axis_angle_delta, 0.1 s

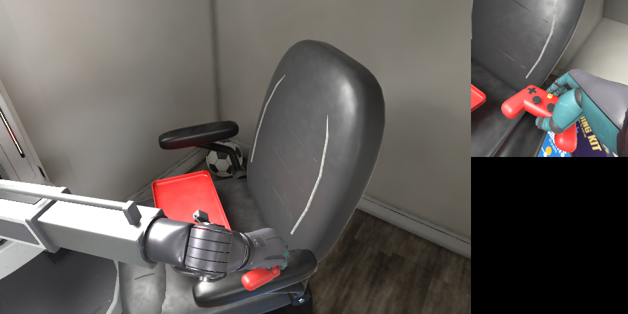R 717 329 725, -14 20 -97, 47 88 11, 52, tips 15 12 123, 21 80 123, 4 78 123, -13 76 120, -28 76 107. Camera 935 -46 1345, -47 63 -62, 80 60 -1

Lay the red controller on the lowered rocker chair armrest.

position: -0.1 0.1 -0.3; rotation: -0.77 -0.59 -0.23 0.2; gripper: 3.8; thumb: 0.0 3.3 -1.0; index: 0.0 -2.0 -0.3; middle: 0.1 -1.0 -0.2; ring: 0.0 -0.4 0.0; little: 0.0 -0.2 0.0
